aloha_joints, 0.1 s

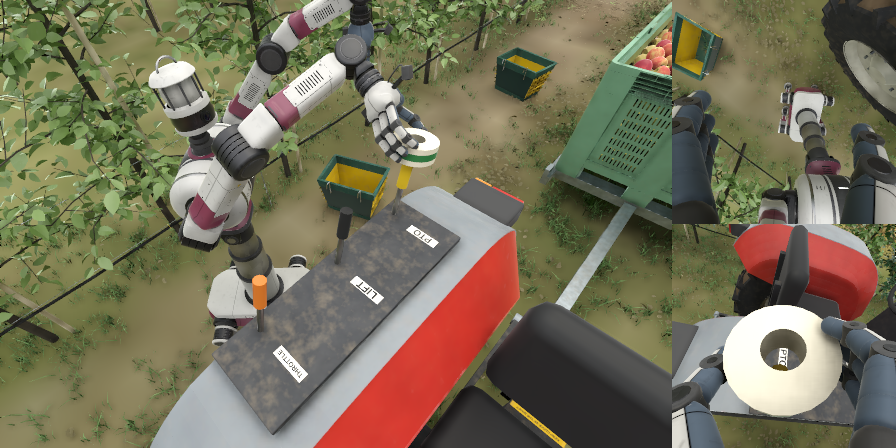R joints 148 5 48 50 94 94 -42, 629 -252 207, 55 -65 -51, -58 -75 33, 94, tips 0 -57 145, 23 42 147, 0 54 146, -23 50 147. L joints 147 1 4 31 -3 -115 91, 535 242 123, 1 0 -100, 0 -100 0, 126, tips 0 76 145, 23 -74 147, 0 -74 147, -23 -74 147. Torso joints 344. Camera 498 -869 692, -6 64 -77, 100 1 -7
[2.571, 0.019, 0.067, 0.547, -0.057, -2.013, 1.592, 1.00, 0.000, 0.076, 0.145, 0.023, -0.074, 0.147, 0.000, -0.074, 0.147, -0.023, -0.074, 0.147, 2.589, 0.082, 0.844, 0.869, 1.639, 1.633, -0.732, 0.74, 0.000, -0.057, 0.145, 0.023, 0.042, 0.147, 0.000, 0.054, 0.146, -0.023, 0.050, 0.147, 0.344]

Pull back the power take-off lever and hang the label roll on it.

[2.572, 0.019, 0.067, 0.548, -0.057, -2.012, 1.592, 1.00, 0.000, 0.076, 0.145, 0.023, -0.074, 0.147, 0.000, -0.074, 0.147, -0.023, -0.074, 0.147, 2.613, 0.115, 0.855, 0.976, 1.637, 1.606, -0.718, 0.62, 0.000, -0.037, 0.145, 0.023, 0.035, 0.146, 0.000, 0.038, 0.146, -0.023, 0.036, 0.146, 0.344]
